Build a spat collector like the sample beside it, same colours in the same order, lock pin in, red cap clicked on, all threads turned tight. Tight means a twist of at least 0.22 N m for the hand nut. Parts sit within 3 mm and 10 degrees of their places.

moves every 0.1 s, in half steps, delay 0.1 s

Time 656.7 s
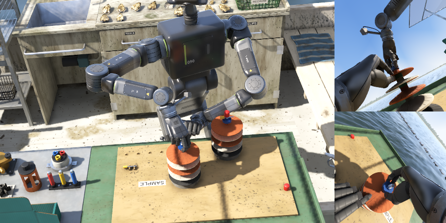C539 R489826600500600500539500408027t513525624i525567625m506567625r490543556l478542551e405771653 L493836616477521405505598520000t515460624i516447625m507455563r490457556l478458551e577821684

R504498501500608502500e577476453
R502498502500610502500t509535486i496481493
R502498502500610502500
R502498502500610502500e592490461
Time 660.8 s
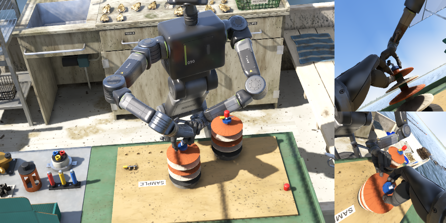C539 R490826600500600500574500567046t515516624i524577625m506578625r490540566l478539559e426779640 L493836616477521405505598520000t515460624i516447625m507455563r490457556l478458551e577821683

R500496502498466502500
R500498502498488502500
hold
hold
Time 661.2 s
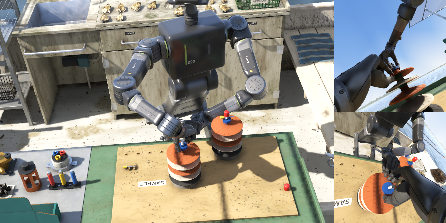C539 R490826601500600500550500586046t515516624i524577625m506578625r490540566l478539559e434778637 L493836616477521405505598520000t515460624i516447625m507455563r490457556l478458551e577821683

Rt500501500i500499500m500499500
Rt500505500i500495500m500495500
hold
Ri500495500m500495500
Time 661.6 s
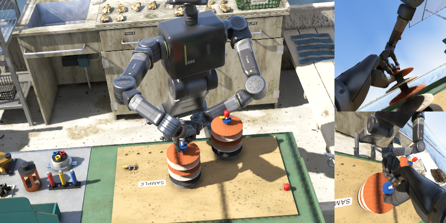C539 R490826601500600500550500586044t515517624i524576625m506576625r490540566l478539559e435778637 L493836616477521405505598520000t515460624i516447625m507455563r490457556l478458551e577821683

Rt500504500i500495500m500495500
Ri500495500m500495500
Rt500500501i500495500m500495500 Lt503470484
Rt500498500i500499500m500498500
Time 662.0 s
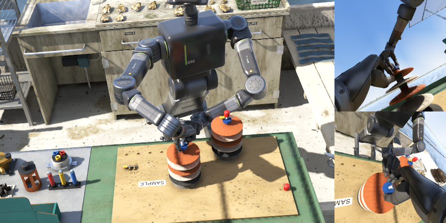C539 R490826601500600500550500586033t515521624i524569626m506570625r490540566l478539559e435778637 L493836616477521405505598520000t515460624i516447625m507455563r490457556l478458551e577821683

Rt501510498i499495499m500496498r500500499
Rt502526493i499489497m500490496r500500497l501500497
Rt503536487i498482494m500484493
R500498502500512500500t503535487m500483493r500500497
R501498504500526500500t504535487i497480493m499481492r500500497l501500498
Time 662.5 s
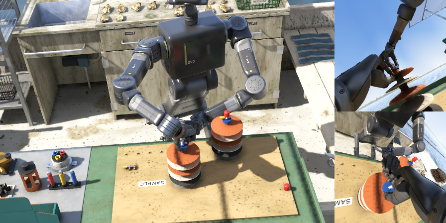C539 R490826600500600500551500586029t515524624i524567625m506568625r490540563l479539557e435778637 L493836616477521405505598520000t515460624i516447625m507455563r490457556l478458551e577821683

R501498504500556500500l501500498e444498518
R501498504498584500500r500500497l500500498
R500498502498602500500m500483493r500500497l500500498
R500498502500608500500e409492549
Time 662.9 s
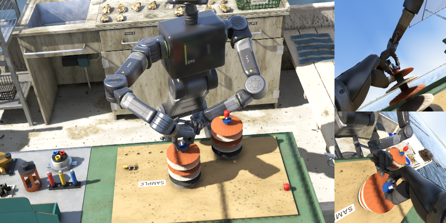C539 R490826601499600500582501557028t514524624i524567625m505567625r490540560l479539555e425778640 L493836616477521405505598520000t515460624i516447625m507455563r490457556l478458551e577821684

R500498502500608498500r500501497l500501498
R500498502498608498500
R500498502498600500500e449470542
R500498502500592500500r500501499l500501499
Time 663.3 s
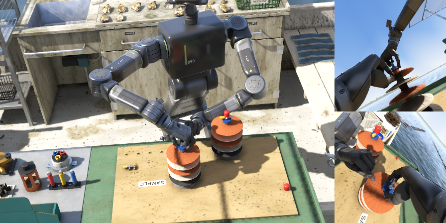C539 R490826600500600500599500487028t513524624i524567625m505567625r490541557l479540552e409776650 L493836616477521405505598520000t515460624i516447625m507455563r490457556l478458551e577821684

R500498502500586500500
R500498502498582500500
R498498502498582500500t507535486r499501499l500501499
R498498502498586500500e507494495
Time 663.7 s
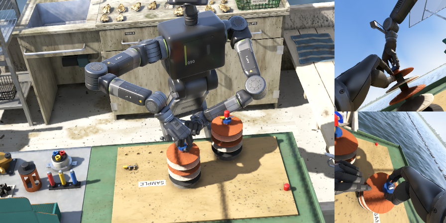C539 R490826600500600501576500435028t513524624i524567625m505567625r490541557l478541552e404770654 L493836616477521405505598520000t515460624i516447625m507455563r490457556l478458551e577821683

R500498502500590500500
R500498502500598502500
R502498502498602502500
R502498502498606502500e579480453
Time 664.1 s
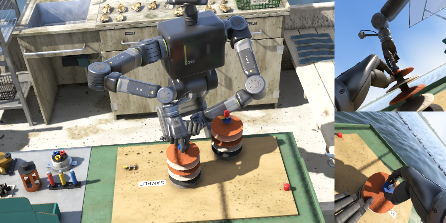C539 R489827600501600501522501403028t515524624i524567625m505567625r490542556l478542551e408769651 L493836616477521405505598520000t515460624i516447625m507455563r490457556l478458551e577821683

R502498502498608502500
R500498502500610502500e596480456
R500496502500610502500
R501498504500610502500e594488468
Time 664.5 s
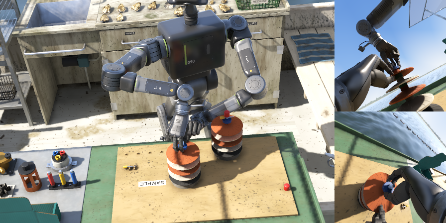C539 R489827600501600500451501413028t515524624i524567625m505567625r490542556l478542551e424765643 L493836616477521405505598520000t515460624i516447625m507455563r490457556l478458551e577821683

R503498504501610504500e600470477
R503496504500604502500e593462487
R503496504500586502500e574468494
R503496504500562502500e551480499
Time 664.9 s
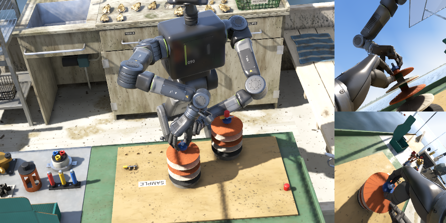C539 R489827600501600500405500467028t515524624i524567625m505567625r490542556l478542551e442760638 L493836616477521405505598520000t515460624i516447625m507455563r490457556l478458551e577821683

R503496504500532502500
hold
hold
Rt504533488m500484494r500501500
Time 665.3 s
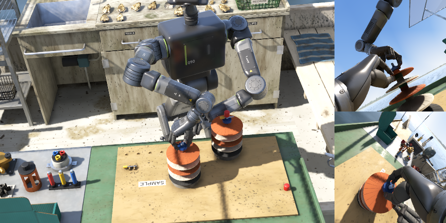C539 R489827600500600500401500487028t515524624i524567625m505567625r490542556l478542551e449758638 L493836616477521405505598520000t515460624i516447625m507455563r490457556l478458551e577821683

R502496502500496500500t502517496i499490498m500492498
R502496502500492500500t500499500i500501500m500499500r500499500
R502496502500484500500m500501500r500499500
R502498502500474500500t500499500i500501500m500501500
R502498502500444500500t500499499i500501499m500502499e467484510
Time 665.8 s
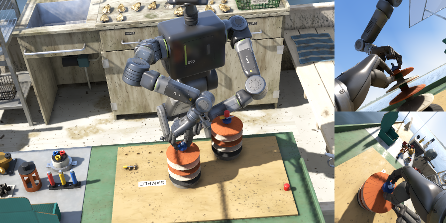C539 R489827600500600500402500482032t515522624i524569626m505568626r490542556l478542551e448757638 L493836616477521405505598520000t515460624i516447625m507455563r490457556l478458551e577821683

R500498502500414500500t500497499i500503499m500503499
R500496502500396500500t500492500i499509500m501509500r500499504l500499501
R500498502500392500500t500494500i500507500m501508500l501498505e413494526
R500498502500392500500m501505500r500499507l500498504
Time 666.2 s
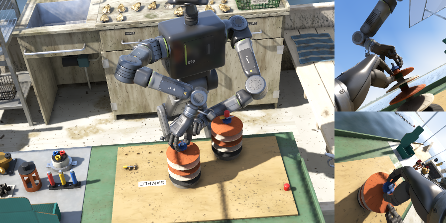C539 R489827600500600500423500436039t515519624i524573625m505572625r490541557l478542551e438755641 L493836616477521405505598520000t515460624i516447625m507455563r490457556l478458551e577821683

R500498502500394500500t500500501l501498506e405508536
R501498504500394500500r500500504
R503496504500392500500r500500502l501499504 Lt503470485i508535478
R502498502500396500500r500500502e420528541
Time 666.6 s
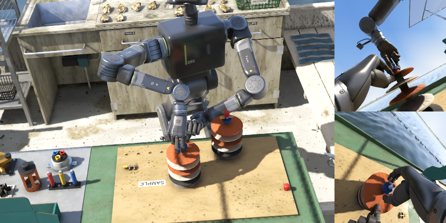C539 R489827600499600501487500401047t515516624i524578625m506578625r490540563l478539557e420756647 L493836616477521405505598520000t515460624i516447625m507455563r490457556l478458551e577821683

R500498502500400498500r500500502
R500498502500408498500
R500496502500418498500
R502498500500422500500
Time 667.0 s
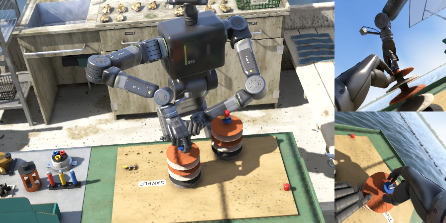C539 R490827601500600500553500415046t515516625i524578625m506578625r490540566l479539560e407762654 L493836616477521405505598520000t515460624i516447625m507455563r490457556l478458551e577821683

R502498500500422500500e491544496
R502498502500420500500e499562486
R500498502500416500500e510570478
R498500502500408500500
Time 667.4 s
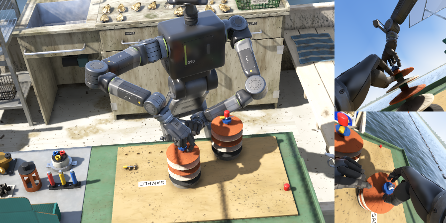C539 R490826600500600500589500455046t515516625i524578625m506578625r490540566l479539560e405770654 L493836616477521405505598520000t515460624i517447625m507455563r490457556l478458551e577821683

R501500504500398500500
R503498504500394500500
R505496503500390500500
R503496504500390500500e591506451
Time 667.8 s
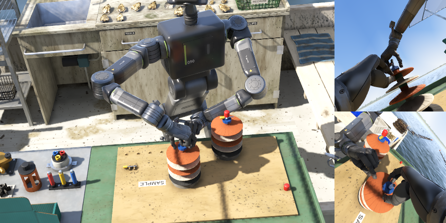C539 R489827601500600500598500520046t515516625i524578625m506578625r490540566l479539560e413778647 L493836616477521405505598520000t515460624i517447625m507455563r490457556l478458551e577821683

R503496504500396500500
R501498504500414500500e581492467
R501498504500436500500
R498496502498466502500
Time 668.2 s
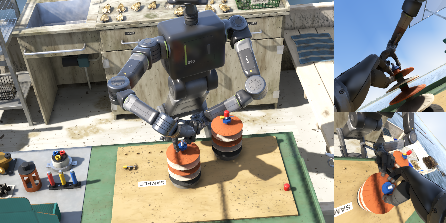C539 R490827601501600501563499578046t515516625i524578625m506578625r490540566l479539560e430779638 L493836616477521405505598520000t515460624i517447625m507455563r490457556l478458551e577821683

R500498502498488502500
hold
hold
Rt500502499
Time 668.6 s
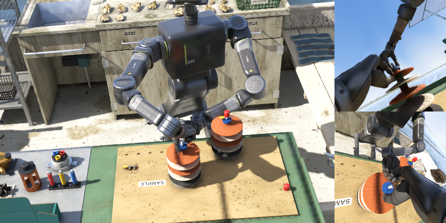C539 R490826601500600500550500587046t515516625i524578625m506578625r490540566l479539560e434778637 L493836616477521405505598520000t515460624i517447625m507455563r490457556l478458551e577821684

Rt500505499i500496500m500496500
hold
Rt500504500i500496500m500496500
Rt500503500i500496500m501496500
Rt500503500i500496500m501496500
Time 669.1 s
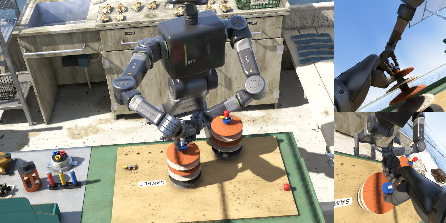C539 R490827601500600500550500586038t515521624i524574625m506574625r490540566l479539560e435778637 L493836616477521405505598520000t515460624i517447625m507455563r490457556l478458551e577821684

Rt500498500i500496500m500496500
Ri500496500m500496500
Ri500496500m500496500
Ri500496500m500495500
Rt500508499i499497499m500497499
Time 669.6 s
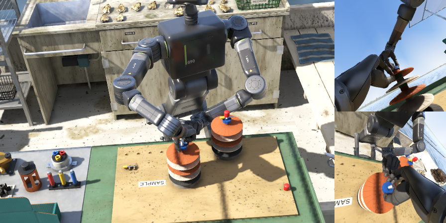C539 R490826601500600500550500586034t515519624i524568625m507568625r490540566l479539560e435778637 L493836616477521405505598520000t515460624i517447625m507455563r490457556l478458551e577821684

Rt502522495i498491497m499491496r500500497l500501498
Rt503533490i498486496m499486494l501500497
R500498502500510500500i498485496m499486494r500500497
R501498504500526500500t503530490i498484495m500485494r500500497l501501497
R501498504500556500500t502523493i498486496m500489496r500500497l501501497e444498518
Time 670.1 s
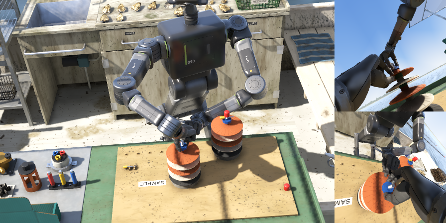C539 R490827600500600500552500585028t515524624i524567625m506566624r490540563l479539557e434778637 L493836616477521405505598520000t515460624i517447625m507455563r490457556l478458551e577821684

R500498502498586500500i498487496
R500498502498604500500t504527492i498486496m500487496r500500497l500500498e406494544
R500498502500610500500t505530490i497484495m500486494l500500498
R500498502500610498500t506534488i497482494m500484493r500501497l500500498e420486549
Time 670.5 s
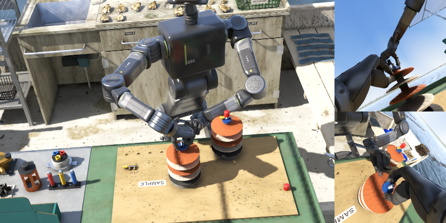C539 R490827600499600500587501548028t513524624i524567625m506566625r490540560l479540554e420778643 L493836616477521405505598520000t515460624i517447625m507455563r490457556l478458551e577821684

R500498502500612498500l500501498
R502498502498604498500e449470542
R503498504498592500500t506534487r500501499
R503498504500584500500
